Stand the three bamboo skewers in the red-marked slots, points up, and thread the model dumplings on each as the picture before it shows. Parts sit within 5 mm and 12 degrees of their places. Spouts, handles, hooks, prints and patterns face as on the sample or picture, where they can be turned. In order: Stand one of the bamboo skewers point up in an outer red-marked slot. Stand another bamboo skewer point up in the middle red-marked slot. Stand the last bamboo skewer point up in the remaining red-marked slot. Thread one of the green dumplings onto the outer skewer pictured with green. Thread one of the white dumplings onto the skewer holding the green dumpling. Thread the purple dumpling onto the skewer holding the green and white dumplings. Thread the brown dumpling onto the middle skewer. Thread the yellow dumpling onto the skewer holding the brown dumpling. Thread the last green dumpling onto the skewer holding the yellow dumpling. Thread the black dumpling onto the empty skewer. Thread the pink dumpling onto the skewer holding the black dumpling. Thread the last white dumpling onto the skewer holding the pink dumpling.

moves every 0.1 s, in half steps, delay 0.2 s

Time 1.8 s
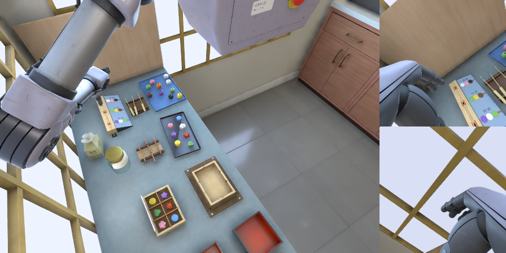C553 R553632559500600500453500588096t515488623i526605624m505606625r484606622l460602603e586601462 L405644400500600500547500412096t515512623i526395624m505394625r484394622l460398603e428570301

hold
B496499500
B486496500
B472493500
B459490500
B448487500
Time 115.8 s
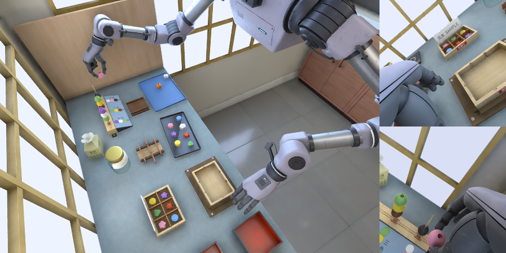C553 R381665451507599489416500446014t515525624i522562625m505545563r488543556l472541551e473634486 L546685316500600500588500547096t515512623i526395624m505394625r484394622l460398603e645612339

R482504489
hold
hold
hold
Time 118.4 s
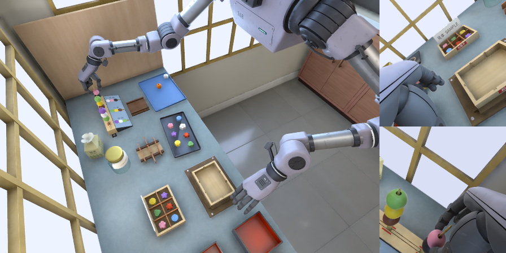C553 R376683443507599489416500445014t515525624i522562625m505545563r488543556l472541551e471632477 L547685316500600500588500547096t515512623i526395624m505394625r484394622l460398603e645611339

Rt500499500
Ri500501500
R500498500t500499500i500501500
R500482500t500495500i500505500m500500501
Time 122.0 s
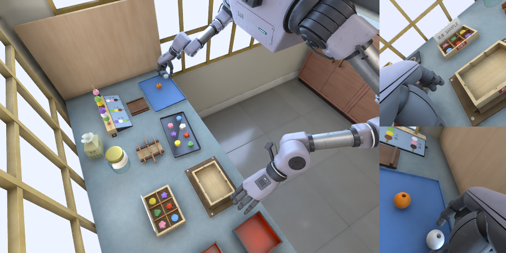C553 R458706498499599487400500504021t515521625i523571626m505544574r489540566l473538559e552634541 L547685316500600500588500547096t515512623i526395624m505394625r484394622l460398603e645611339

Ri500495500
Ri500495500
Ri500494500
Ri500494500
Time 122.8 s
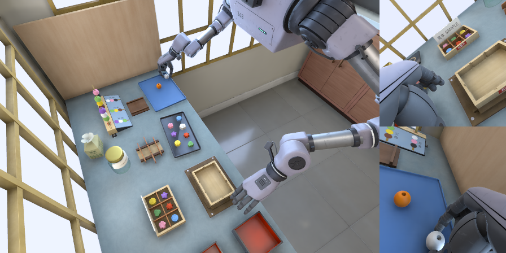C553 R458705498499599487400500504017t515519625i522560626m505544574r489540566l473538559e551633543 L547685316500600500588500547096t515512623i526395624m505394625r484394622l460398603e645611339

R461422479500490500500t501513498i499489496
R431422461500486500500t501513498i499487496m500500497r500500497
R410434449500482500500m500500497r500500497l500500498
R400448440500478500500m500500497l500500498
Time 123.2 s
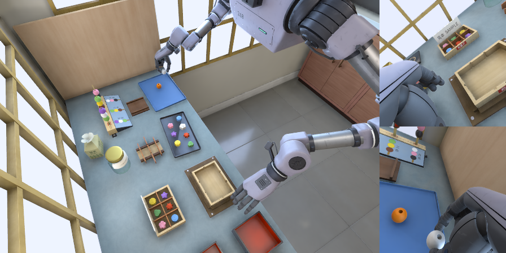C553 R452692495500599487400500499014t514523624i522560626m505544571r489540563l473538557e539628550 L547686316500600500588500547096t515512623i526395624m505394625r484394622l460398603e645611339

R396456440500476498500t503512497m500500497r500500497l500500498
R396460440500474500500m500500497r500501497l500501498
R396460440500474500500
R396460438500474500500m500500497r500501498l500501498
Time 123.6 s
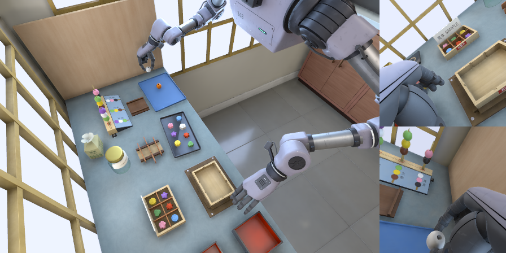C553 R431681482503599487402501482014t514523624i522560626m505544567r489540559l473538554e519639537 L547685316500600500588500547096t515512623i526395624m505394625r484394622l460398603e645612339

R396458438500474502500
R394458438500474502500
R392458438500476502500m500501498r500501499l500501499
R392464436500478502500
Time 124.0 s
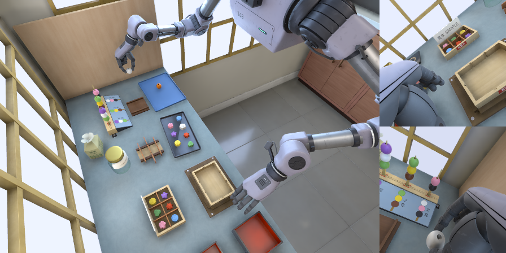C553 R409672469505599488407500463014t515523624i522560626m505544564r488541557l473539552e498645515 L547685316500600500588500547096t515512623i526395624m505394625r484394622l460398603e646612339

R396472436500480502500
R404482438500486502500
R416490443502490502500
R438498456502494502500
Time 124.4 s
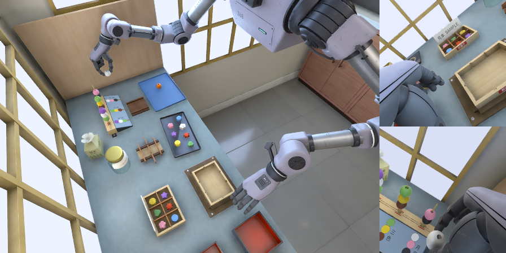C553 R386666455508599488414500448015t515523624i522560626m505545563r488542556l472540551e477637491 L547685316500600500588500547096t515512623i526395624m505394625r484394622l460398603e646612339

R459502470
R480504489
hold
hold
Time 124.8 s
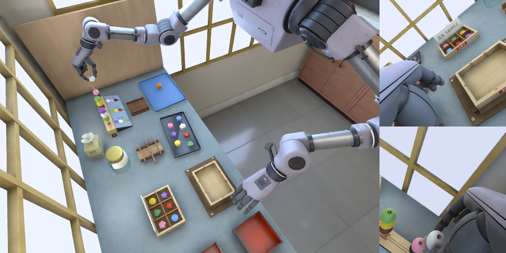C553 R375665446508599489417501445015t515523624i522560626m505545563r488542556l472540551e469629480 L546685316500600500588500547096t515512623i526395624m505394625r484394622l460398603e645611339

hold
hold
hold
R498502502
hold
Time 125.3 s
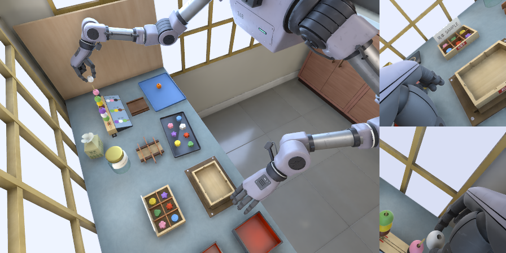C553 R374665446507599489416500445015t515523624i522560626m505545563r488542556l472540551e469630480 L547685316500600500588500547096t515512623i526395624m505394625r484394622l460398603e645611339

hold
hold
R502500494
R503502486
R503504482
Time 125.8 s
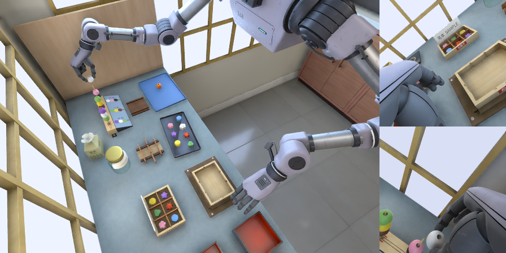C553 R374665446507599489416500445015t515523624i522560626m505545563r488542556l472540551e469630480 L547685316500600500588500547096t515512623i526395624m505394625r484394622l460398603e645611339

R503504486
R502504490
R502508496
R502514498
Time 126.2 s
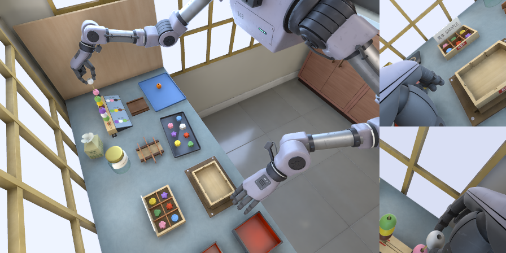C553 R375666443507599489416500445015t515523624i522560626m505545563r488542556l472540551e469630478 L547685316500600500588500547096t515512623i526395624m505394625r484394622l460398603e645611339

R500522500
R500530500
R500536500
R500534500
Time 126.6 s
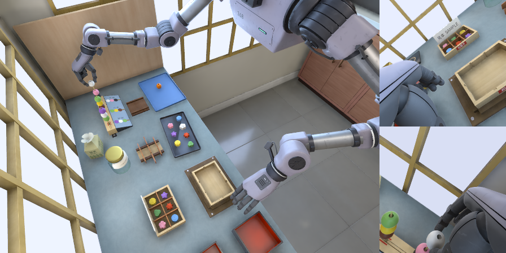C553 R375671443507599489416500445015t515523624i522560626m505545563r488542556l472540551e470631477 L547685316500600500588500547096t515512623i526395624m505394625r484394622l460398603e645611339

R500528500
R500514500
hold
hold
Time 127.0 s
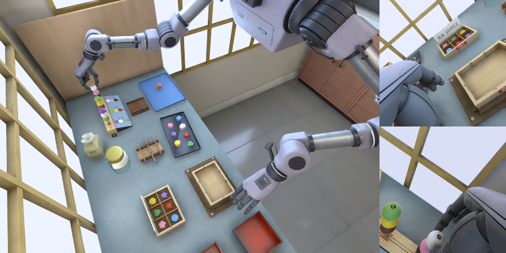C553 R375677443507599489416500445015t515523624i522560626m505545563r488542556l472540551e470631477 L547685316500600500588500547096t515512623i526395624m505394625r484394622l460398603e645611339

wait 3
R500498498
hold
Rt504512498i499487495r500501499l500501499
hold
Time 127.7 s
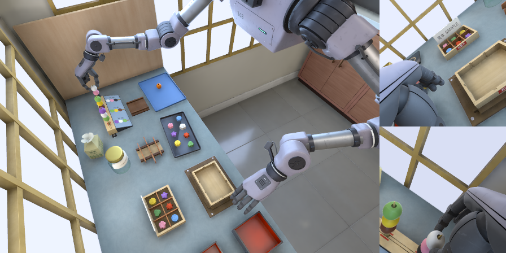C553 R375676442507599489416500445015t515523624i522560626m505545563r488542556l472540551e470631477 L547685316500600500588500547096t515512623i526395624m505394625r484394622l460398603e645611339

hold
R500502500t500507499i499494498
R500502500500498500500t499501500i500501501r500499501l500499501
R500502500t499500499i500501500
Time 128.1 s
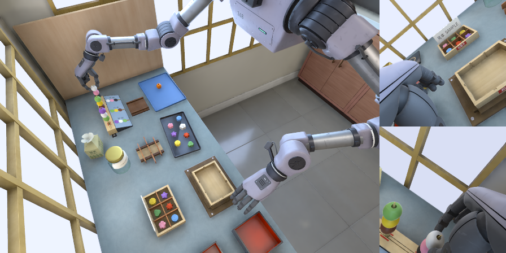C553 R375677442507599489416500445015t516522625i522559626m505545563r488543555l472541551e470631477 L547685316500600500588500547096t515512623i526395624m505394625r484394622l460398603e645611339

Ri500501500
Rt500499500
R500498500t500499500i500501500
R500486500500502500500t500495500i501505499m500500501
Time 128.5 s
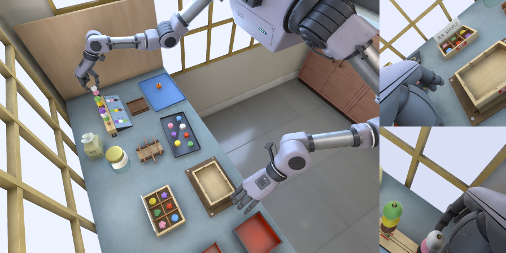C553 R375677442507599489417500444018t515521624i522562626m505545563r488542556l472540551e470631477 L547685316500600500588500547096t515512623i526395624m505394625r484394622l460398603e645611339

R500468502t500493500i501511499m500499505r500499504l500499504
R504448504t500491500i502514500m500498507r500499505
R514432507t500495500i501511500m500498508r500500506l500499505
R539432521t500498500m500500506r500499506l500499504
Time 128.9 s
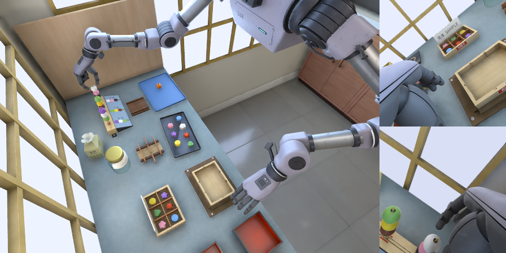C553 R375670443507599489416500445029t515514624i523572625m505543567r488541559l473539554e470631478 L547685316500600500588500547096t515512623i526395624m505394625r484394622l460398603e645611339

R567446534t500501500m500501504l500499504
R579462541t500502500r500499503
R569472535t500503500m500500502
R549480524t500503500m500500501
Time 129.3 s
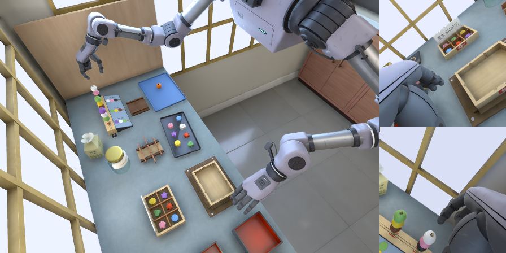C553 R387658449506599490416499445033t515513624i523577625m505544573r489540565l473538559e477638489 L547685316500600500588500547096t515512623i526395624m505394625r484394622l460398603e645611339

R531488517
R516496509
hold
hold
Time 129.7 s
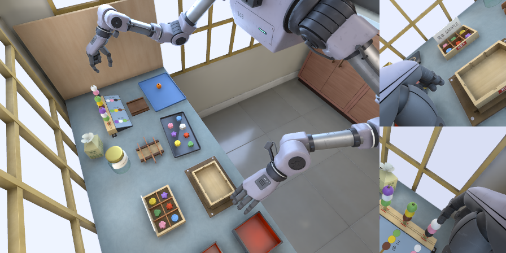C553 R395655453507599489416500445030t515515624i523577625m505543574r489540566l473538559e481640496 L547685316500600500588500547096t515512623i526395624m505394625r484394622l460398603e645611339

hold
hold
hold
hold
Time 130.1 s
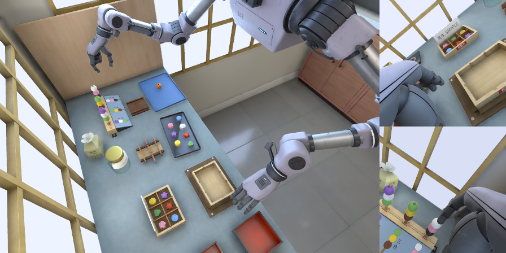C553 R395655453507599489416500445030t515515624i523577625m505543574r489540566l473538559e481640496 L547685316500600500588500547096t515512623i526395624m505394625r484394622l460398603e645611339

hold
hold
hold
hold
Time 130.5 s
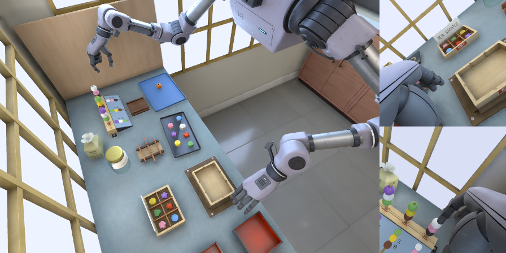C553 R395655453507599489416500445030t515515624i523577625m505543574r489540566l473538559e481640496 L547685316500600500588500547096t515512623i526395624m505394625r484394622l460398603e645611339

hold
hold
hold
hold
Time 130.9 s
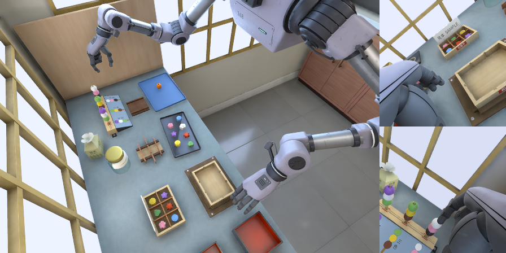C553 R395655453507599489416500445030t515515624i523577625m505543574r489540566l473538559e481640496 L547685316500600500588500547096t515512623i526395624m505394625r484394622l460398603e645611339

done
